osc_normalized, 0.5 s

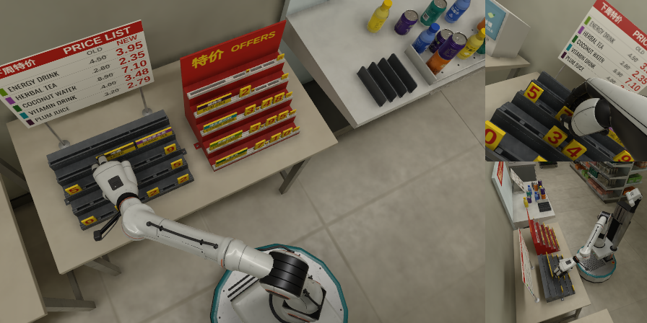R 732 306 111, 39 -1 -92, 92 -6 39, 12, tips 24 69 172, 30 104 178, 5 101 178, -13 47 95, -28 47 89. Base. Camera 223 278 1353, 24 -28 -93, -58 -81 9

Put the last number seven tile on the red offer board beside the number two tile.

[-0.004, -0.004, 0.004, 0.000, 0.000, 0.000, 1.00, 0.012, 0.053, -0.025, 0.006, -0.038, 0.006, -0.001, -0.040, 0.007, 0.000, 0.000, 0.000, 0.000, 0.000, 0.000, 0.000, 0.000, 0.000]
